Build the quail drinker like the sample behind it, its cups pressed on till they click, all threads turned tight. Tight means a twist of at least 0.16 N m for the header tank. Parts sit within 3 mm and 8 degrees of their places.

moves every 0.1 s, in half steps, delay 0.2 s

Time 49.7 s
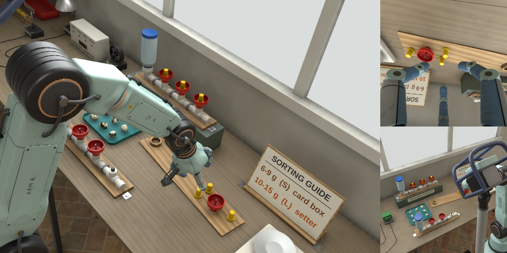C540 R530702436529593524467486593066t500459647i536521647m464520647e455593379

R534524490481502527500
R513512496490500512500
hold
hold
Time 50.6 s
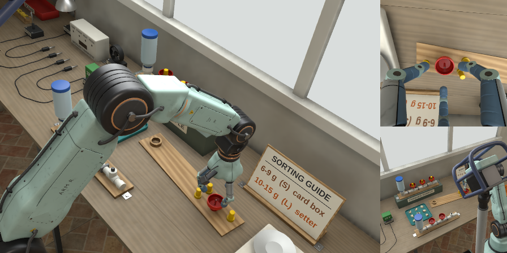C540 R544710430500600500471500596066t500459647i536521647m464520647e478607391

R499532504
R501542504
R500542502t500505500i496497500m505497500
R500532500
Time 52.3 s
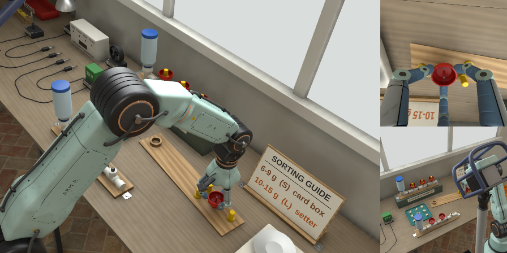C540 R544717431500600500471500596045t500470646i527516646m474515646e480609392

R417428524500494502500
R399446529500490502500
R391466529500486502500
R389484531500484502500
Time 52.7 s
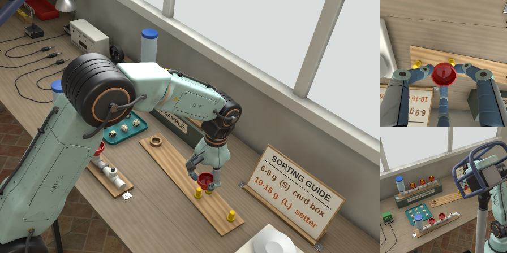C540 R531700435501600500469500595045t500470646i527516646m474515646e468600388

R387496533500482502500
R385502532500480502500
R385504532502480502500
R385508532502482502500
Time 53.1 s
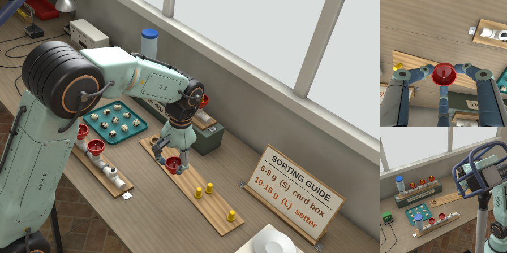C540 R507695442501600500458501591045t500470646i527516646m474515646e455594384

R387512531500484502500
R397514528500490502500
R410516525502494502500
R436514519502496502500
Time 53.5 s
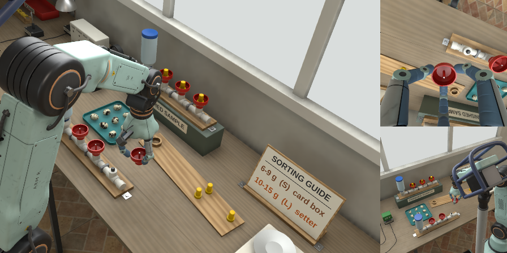C540 R482696449501600500446501584045t500470646i527516646m474515646e449591381

R461508511
R483504505500498502500
R496502501
hold
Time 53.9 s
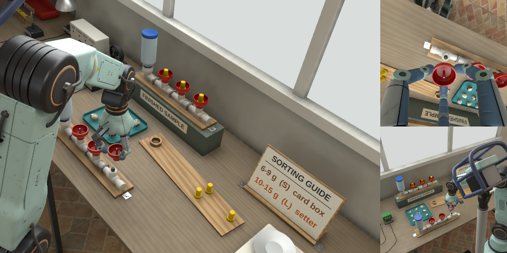C540 R468699453501600500444500583045t500470646i527516646m474515646e447591382

hold
hold
R495516493t500528486i464480477m535481478
R493532484t500529486i463479476m537480477
R494536487t500529485i463478475m537479476
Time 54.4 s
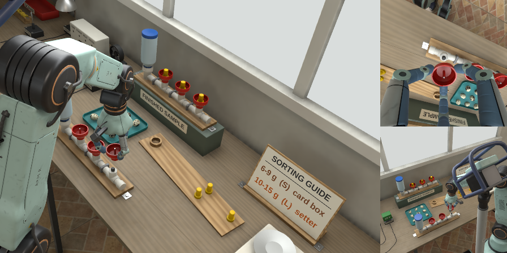C540 R467699453500600500443500582045t500470646i527516646m474515646e447591382

R495534491
R497530495
R498528498
R500524500
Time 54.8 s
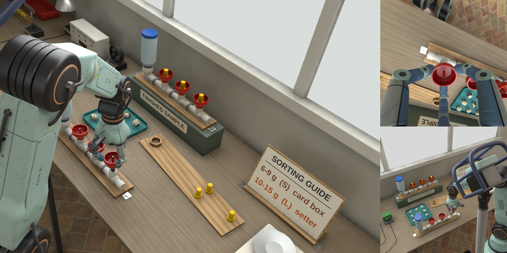C540 R466706451500600500443500582045t500471646i527517646m474515646e447592384

R500522500
R500524500
R500530500t500530486i464478478
R500530500
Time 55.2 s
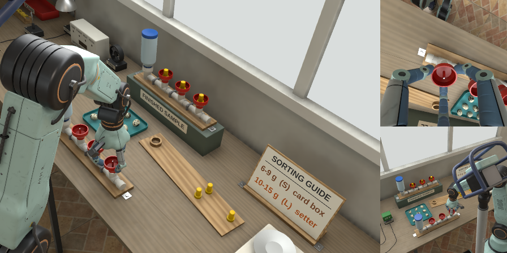C540 R466710451500600500443500582045t500470645i527516645m473515646e448592386

hold
hold
R498516500t500528487i466480480m534481479
R498508500t500527488i468481482m533481481
R498500500t500526489i469482483m532482482
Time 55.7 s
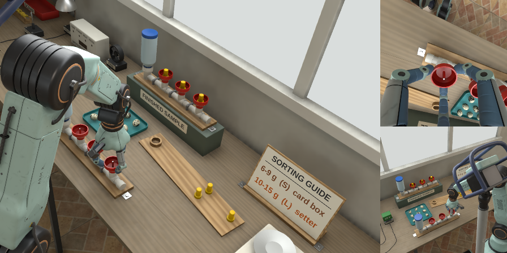C540 R466711451500600501443500582045t500470645i527516645m474515645e449593386

R498492498t500525490i470482484m531483483
R500492498t500525490i471483485m530483484
Rt500524490
hold
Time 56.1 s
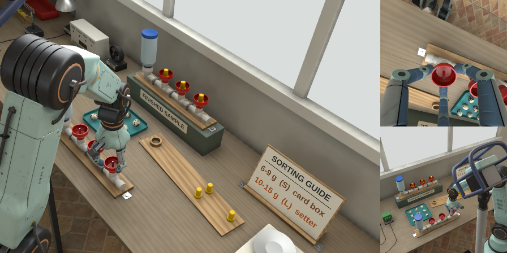C540 R466710451500600500443500582046t500470646i527516646m474515646e448592386

R498494500
Rt500518493i478487490m523487489
Rt500506498i492495497m508495497
R498496500t500499500i501501500m499501500
R500498500t500497500i503502500m498502500
Rt500496500i504502500m497502500
Rt500494500i506503500m494504500
R500496500i504502500
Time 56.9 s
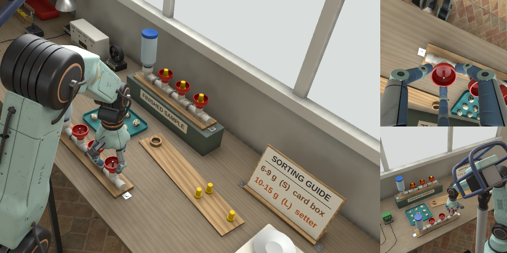C540 R466710451500600500443500582052t500466646i530518646m471516646e448592386

R500478498m497502500
R509460497502500498500t500506500i495497500m505497500
R544456494515500495500t500511500i491494500m510495500
R582464486531496487500t500511500i491494500m510495500
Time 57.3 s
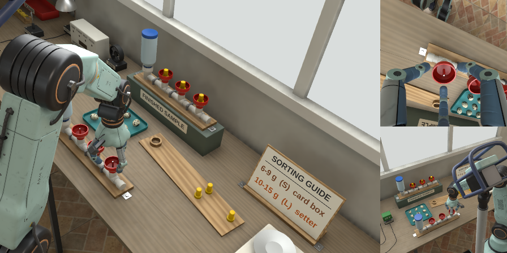C540 R466707451500600500443500582062t500461646i534520646m466519646e448592384

R607476478543490473500t500510500i491494500m510495500
R618486476548486460500t500504500i497498500m504498500
R624494477537480452500t500503500i497498500m504497500
R625504480519478453500i498499499m502498499
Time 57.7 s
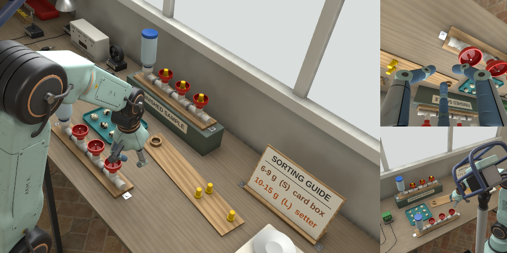C540 R485700448513596525438488578036t500475646i523513646m477513646e444589372

R627518482491478472500t500509497i488494496m512493495
R627530484467482494500t500503499i497498499m504498499
R616542488454486518500t500510496i488493495m513493494
R599550491451492536500t500496502i504502503m495503503
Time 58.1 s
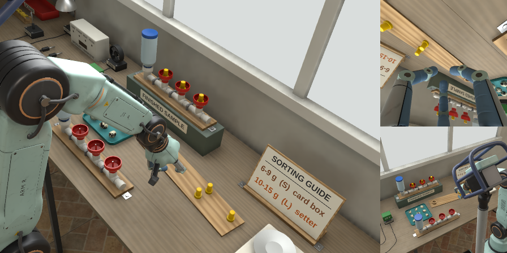C540 R512702444530589534424500566022t500480645i517510644m484509644e445589373

R572542495457496539500
R541528497468498531500
R517512497483498517500i503502501
R504504499495500505500
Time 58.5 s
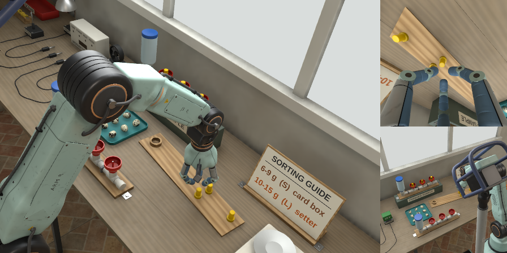C540 R530711441505600504420501560026t500478646i518510646m483510646e467601390

hold
hold
hold
R499514504
R499530506
